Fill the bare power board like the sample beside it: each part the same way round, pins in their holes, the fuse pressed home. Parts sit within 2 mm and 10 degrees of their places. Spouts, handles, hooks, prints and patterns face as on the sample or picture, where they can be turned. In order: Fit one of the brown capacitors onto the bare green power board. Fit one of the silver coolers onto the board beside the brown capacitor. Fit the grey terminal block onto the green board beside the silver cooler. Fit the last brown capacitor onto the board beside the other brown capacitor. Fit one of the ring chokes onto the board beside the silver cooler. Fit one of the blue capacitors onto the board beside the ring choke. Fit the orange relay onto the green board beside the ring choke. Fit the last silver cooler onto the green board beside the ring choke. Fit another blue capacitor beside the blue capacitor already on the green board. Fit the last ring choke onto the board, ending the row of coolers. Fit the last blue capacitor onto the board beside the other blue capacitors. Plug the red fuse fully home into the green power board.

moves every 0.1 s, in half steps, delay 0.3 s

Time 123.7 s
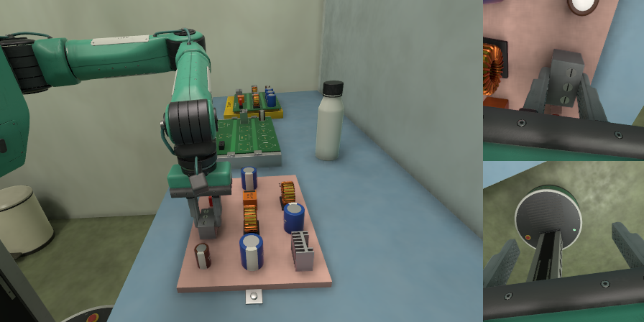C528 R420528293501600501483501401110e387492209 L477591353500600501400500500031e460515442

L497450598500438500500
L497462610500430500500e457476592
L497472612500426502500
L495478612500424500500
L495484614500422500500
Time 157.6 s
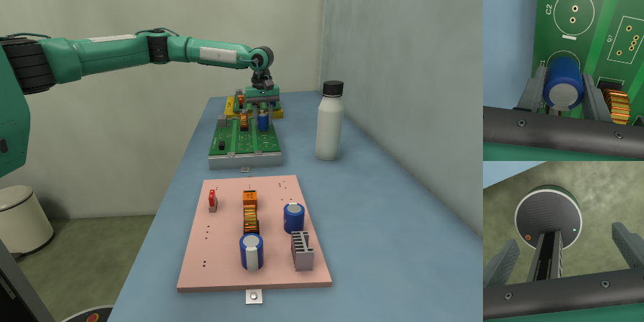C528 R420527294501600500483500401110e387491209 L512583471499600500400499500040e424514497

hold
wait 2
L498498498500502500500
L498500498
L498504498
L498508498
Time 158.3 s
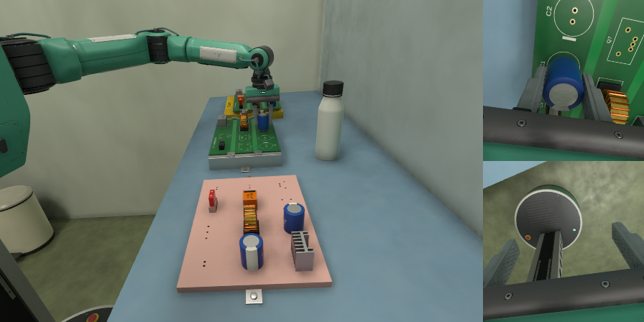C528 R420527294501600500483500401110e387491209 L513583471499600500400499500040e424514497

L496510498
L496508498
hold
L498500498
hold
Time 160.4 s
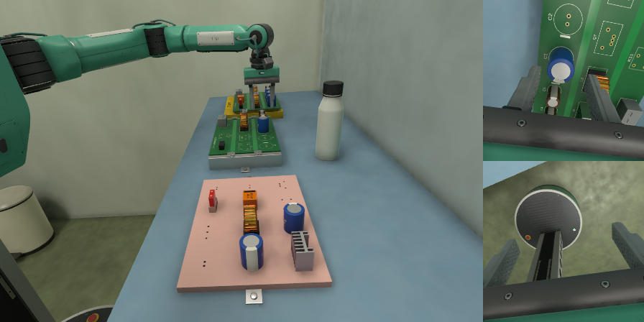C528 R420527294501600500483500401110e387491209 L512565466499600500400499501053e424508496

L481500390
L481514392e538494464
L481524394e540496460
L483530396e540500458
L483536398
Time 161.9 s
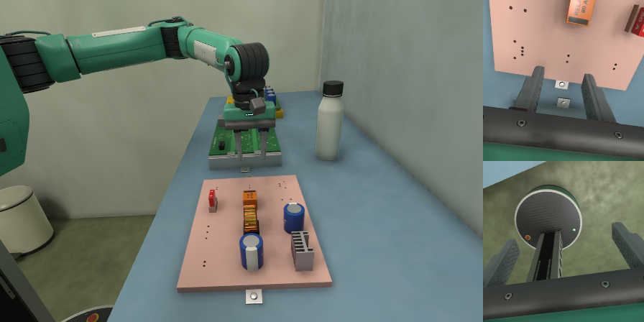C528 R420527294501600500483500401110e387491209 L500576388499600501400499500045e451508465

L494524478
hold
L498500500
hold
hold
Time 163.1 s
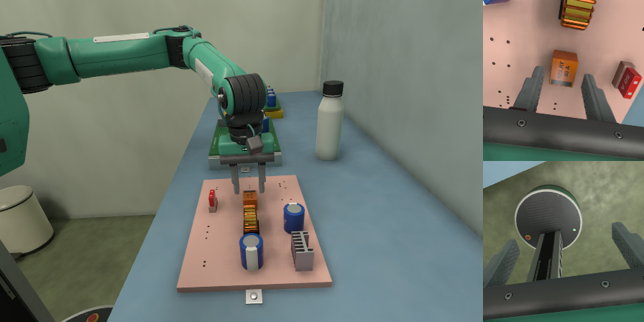C528 R420527294501600500483501401110e387491209 L498587373499600501400499500045e456514454

L498500502
L498510500
L500522500
L500526500
L498524500
L498516502
L498508502
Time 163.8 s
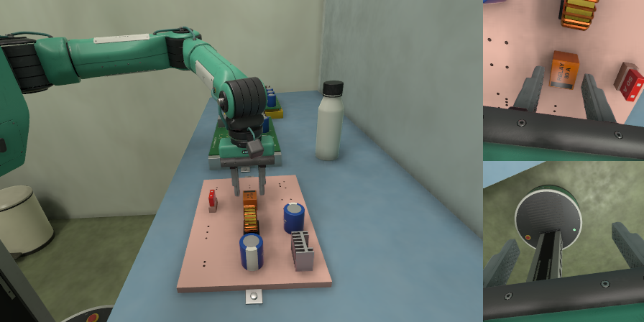C528 R419527294501600500483501401110e387491209 L499589373499600501400499501045e456515453

hold
hold
L498498500500498500460
L498498500500498500460
L498498500500500500463
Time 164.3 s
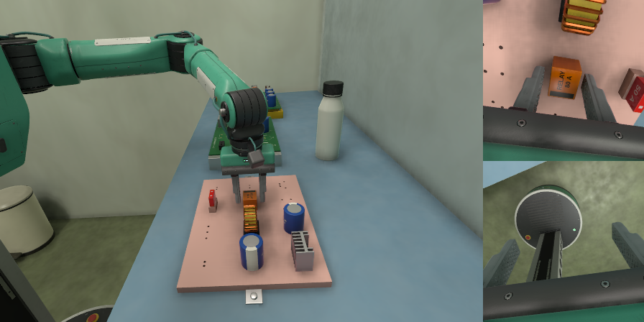C528 R419527294501600500483501401110e387491209 L498594373499600501400499501045e457517453

L498498502
L498496502
L498484502
L498470504
L494460516
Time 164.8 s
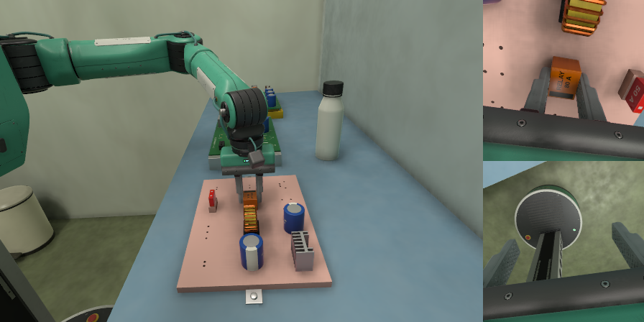C528 R420527294501600500483501401110e387491209 L498593373499600501400499500030e457517453

L490456532
L484460562
L479464588e464480574
L475470602e453480584
L473476606
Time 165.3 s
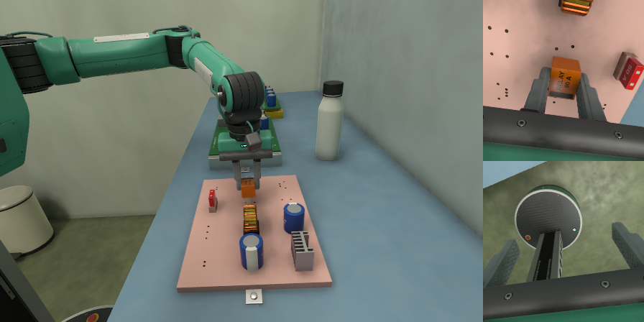C528 R420527293501600501483501401110e387491209 L498585378500600501400500500030e455514457

L473482608
L473482606
L473486604
L473488608
L473490608
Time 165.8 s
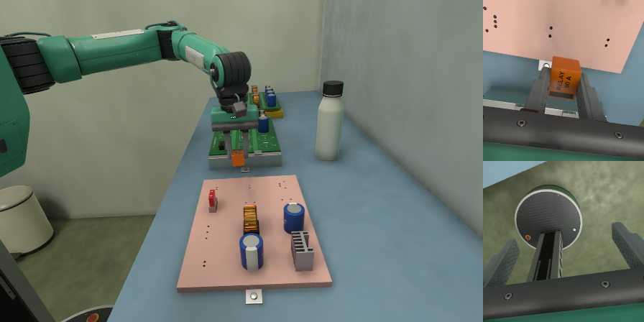C528 R419527294501600500483501401110e387491209 L491579404499600501400499500030e442510478

L473490606e428500562
L475492606e426498556
L475496606e430502548
L473500608
L475500606
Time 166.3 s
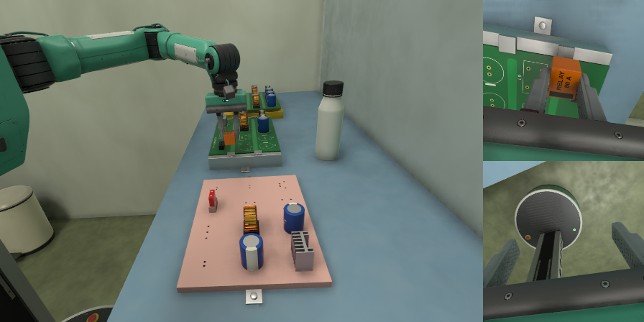C528 R420527294500600500483501401110e387491209 L485577429499600500400499500030e423511497

L475512598
L477516582
L486524556
L492526532
L496518512
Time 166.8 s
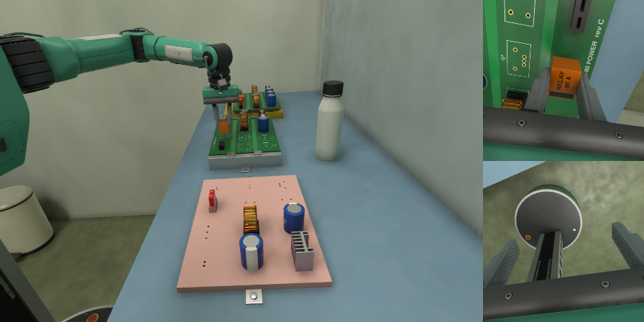C528 R419527294501600500483500401110e387491209 L479578459499600500400499500030e404513509

hold
hold
L496496498
hold
hold
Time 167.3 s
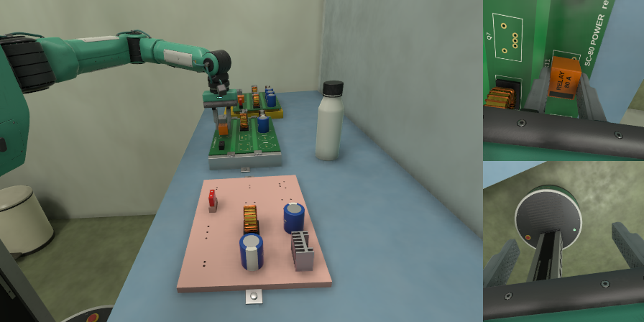C528 R420527294500600500483500401110e387491209 L477583465499600501400499500030e398514511

hold
L498496496
hold
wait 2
L496500498
L498502496
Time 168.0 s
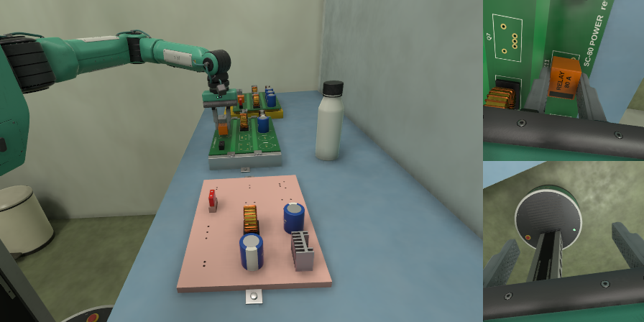C528 R420527294501600500483500401110e387491209 L477583465499600501400499500030e398514511

L498506498
L498510498
L496512498
L498510498
L498504498
hold
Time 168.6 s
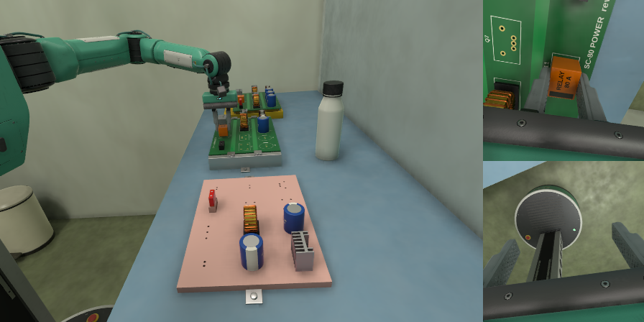C528 R420527294501600500483500401110e387491209 L477584465499600501400499500030e399514511

hold
L498500498500502500513
hold
hold
hold
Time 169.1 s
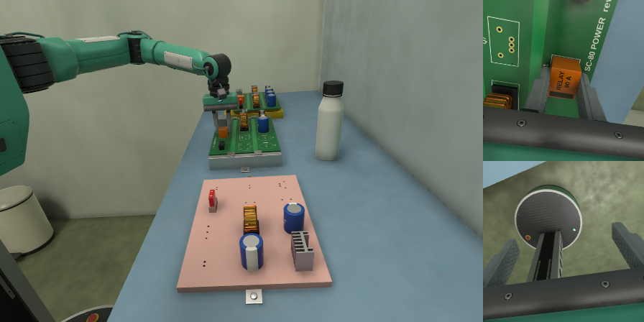C528 R420527294501600500483500401110e387491209 L477586465499600501400499500030e399515511

L496488500
L496476500
L500464492
L504460478
L512462452
L520468426
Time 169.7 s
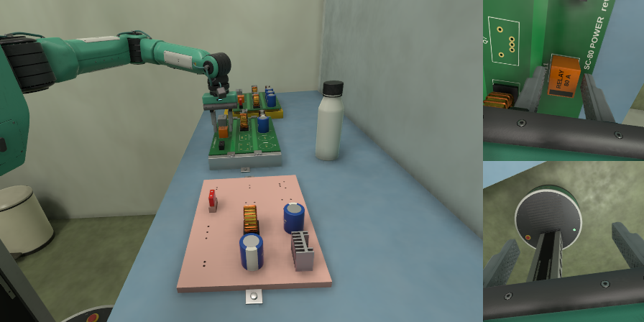C528 R420527294501600500483500401110e387491209 L477584465499600501400499501043e399514511

L527474406e572484464
L529480396e578480459
L531484394e580482453
L531490396e580486447
L531492396498500500503
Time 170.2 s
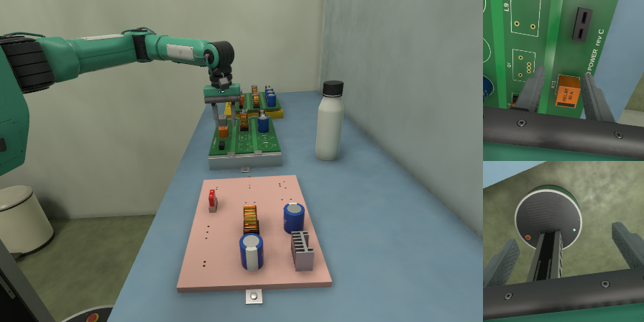C528 R419527294501600500483500401110e387491209 L481576453499600501400499501043e409512507

L529494396
L529496394
L531498394500500498500
L531496394
L531498394
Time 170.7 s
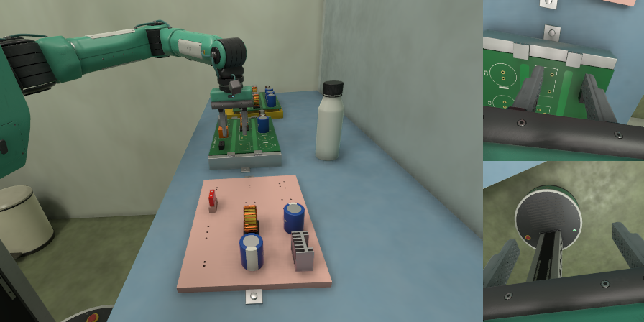C528 R420527294501600500483500401110e387491209 L490573424499600500400499501046e429509492

L529500398
L529500398e557492410
L531500396e553494406
L531500396
L531504398
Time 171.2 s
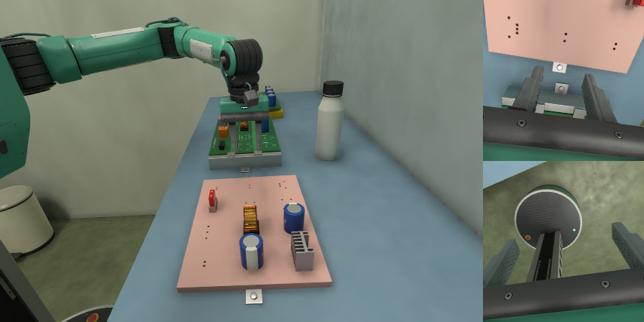C528 R420527294501600500483500401110e387491209 L499574397499600501400499501046e447508472

L531504398
L531504398
L531504398
L531508398
L529512398
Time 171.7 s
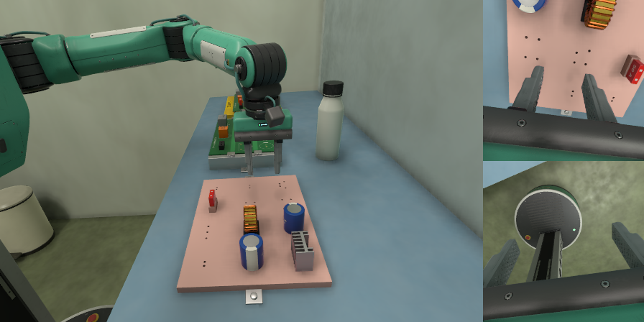C528 R420527294501600500483500401110e387491209 L507574372499600501400499501046e458508447

L529516404
L527520414
L518526436
L512528458
L508522482
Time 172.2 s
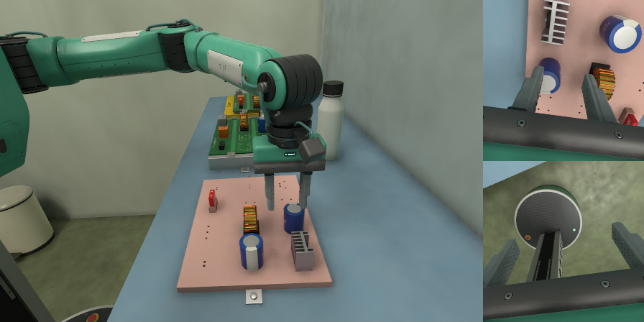C528 R420527293501600500483501401110e387491209 L516578343499600501400499501046e463512418

L502510496
hold
hold
L498498502500498500500
hold
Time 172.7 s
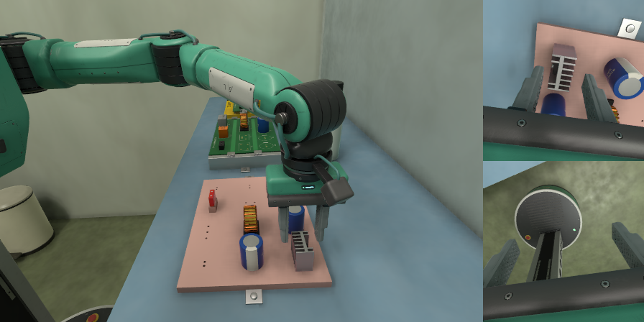C528 R419528293501600501483501401110e387491209 L520584332499600501400499501046e462516404

L498498502500500500500
L498508504
L498526506
L498540506
L500540504
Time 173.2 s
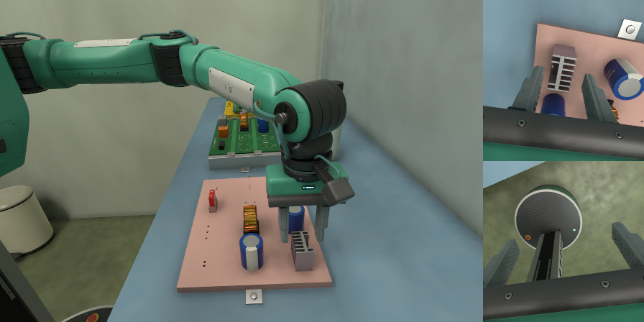C528 R419528293501600501483501401110e387491209 L520584332499600501400499500046e462516404

L498530502
L498520502
L498510504500500500460
L498504504500500500460
L498498504500500500460
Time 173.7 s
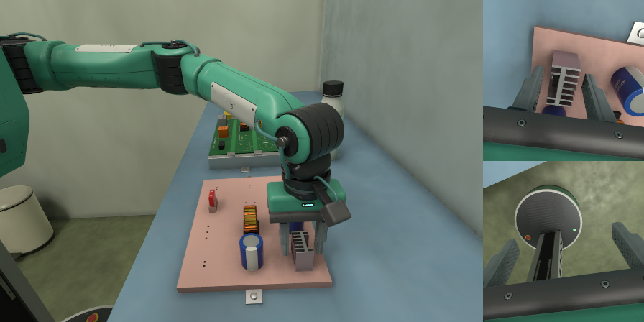C528 R420528293501600501483501401110e387491209 L520592332500600501400499500046e462521403

L496498502500500500475
hold
hold
L498490502
L498476504
L498456506
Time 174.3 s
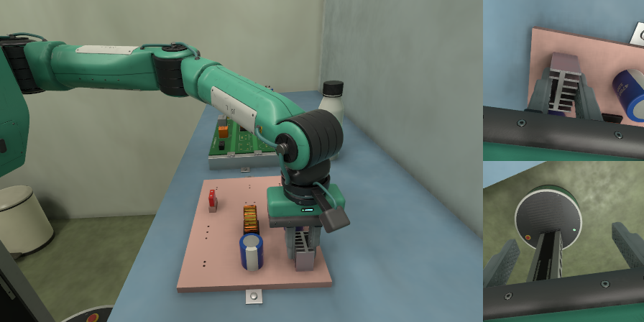C528 R419527293501600501483501401110e387491209 L520594332499600501400499500025e462522403

L496440512
L492428530500488500500
L486424556500466500500
L483430582498444500500e503454588
L481444600498428500500
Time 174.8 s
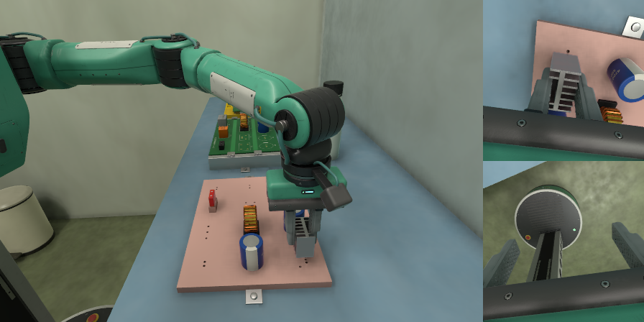C528 R420528293501600501483501401110e387491209 L520584334500600501400500500025e462518405

L477460608500420502500
L477472614500416502500
L477480614500416500500
L477488616500414500500
L475494616500414502500
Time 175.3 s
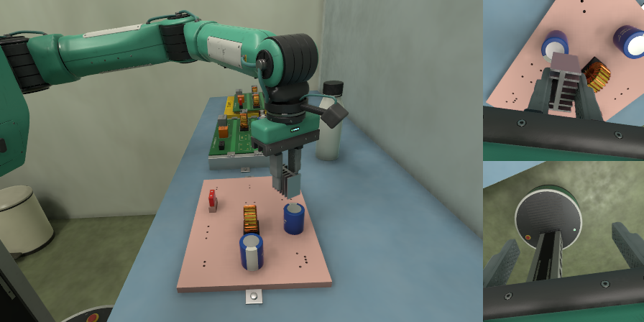C528 R419527294501600501483501401110e387491209 L515570356500600500416500445025e462507429

L475498616500414502500
L477500616500414500500e459492590
L477502614500414500500
L477502614500414500500
L475504614500414502500
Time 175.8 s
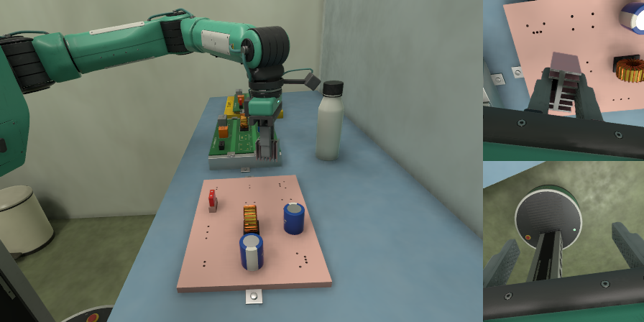C528 R420527294501600501483501401110e387491209 L510568386500600500478500402025e454504457

L477506614500414502500
L477508614500414500500
L477510612500414500500
L477510612500414502500e442506560
L477514610502416502500e442506554
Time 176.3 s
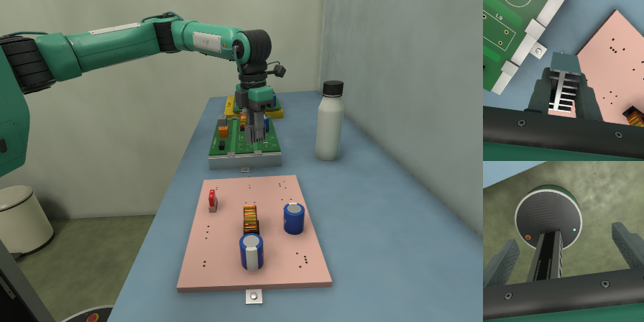C528 R420527294501600500483501401110e387491209 L504570416500600500553500415025e441504480

L477518610502418500500e442508550
L477524606500424500500
L479528596500438500500
L484534574500460502500
L490536548
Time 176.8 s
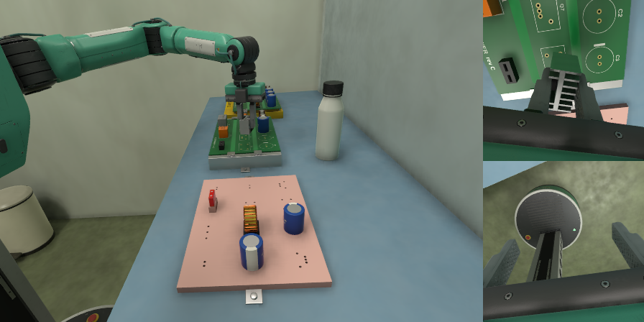C528 R420527294501600500483501401110e387491209 L498574445500600500597500475025e424507496

L494528522502496500500
L496512506
hold
hold
hold
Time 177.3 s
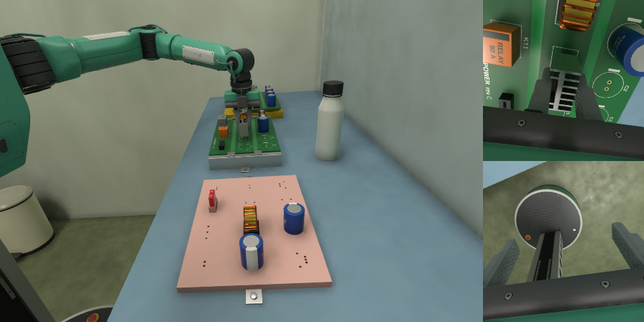C528 R420527294501600500483500401110e387491209 L496583459499600500600501500025e416511503

hold
L498500498
L498506498
L498510498
L498510498
L498506498
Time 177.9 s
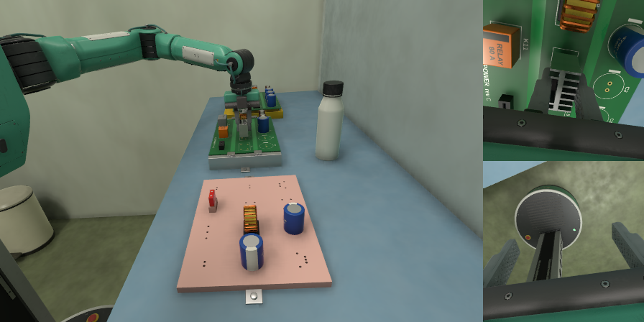C528 R420527294501600500483500401110e387491209 L495583459499600501600501500025e415511503

L498502498
hold
hold
L498498498500500500513
hold
hold
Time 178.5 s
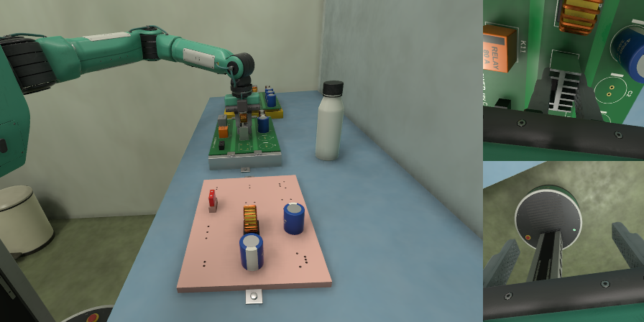C528 R420527294501600500483500401110e387491209 L496586459499600501600501500025e416511502

hold
L496490500
L496476500
L498458498
L498442494
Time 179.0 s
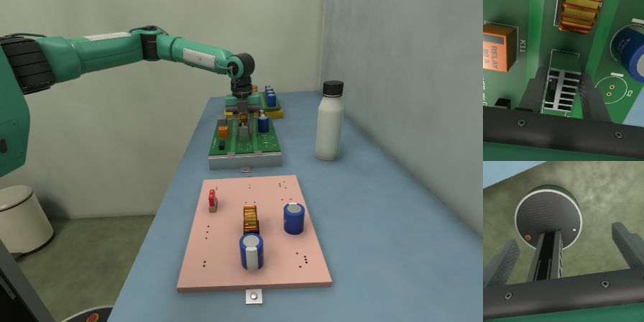C528 R420527294501600500483500401110e387491209 L496586459499600501600501499038e416511502

L500430478
L506420458e522474484
L512426434e540466470
L519440412
L521460398500500500516
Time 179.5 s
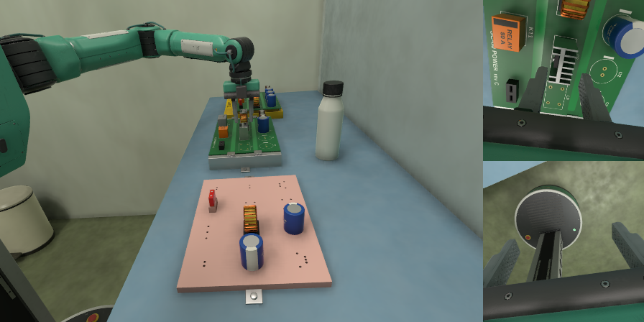C528 R419527294501600500483500401110e387491209 L496573456499600500600501500038e415509502

L523474392
L521488390
L521496390
L521504390
L523508390e563492424
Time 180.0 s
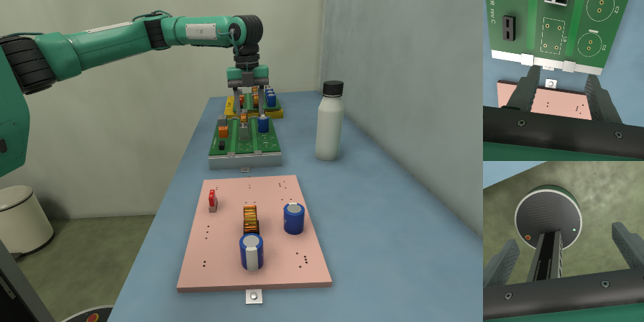C528 R420527294501600500483500401110e387491209 L502561432499600501600501500054e428502492

L523510390e561492418
L521514390
L521518392
L523518392
L523520394
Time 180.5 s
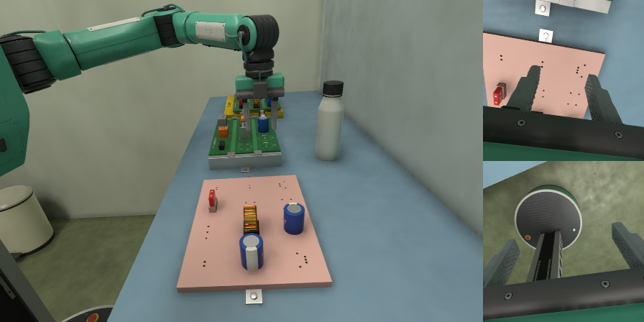C528 R420527294501600500483500401110e387491209 L508563404499600501600501500054e444500474

L521522394
L521526396
L521530398
L521534404
L517540414
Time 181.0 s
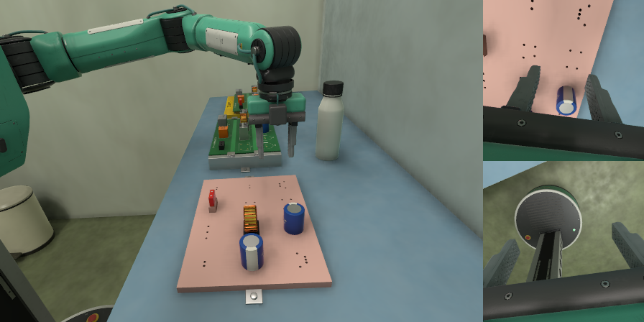C528 R420527294501600500483500401110e387491209 L515569376499600501600501500054e457502451

L512540436
L506538462
L502528484
L500514498
hold
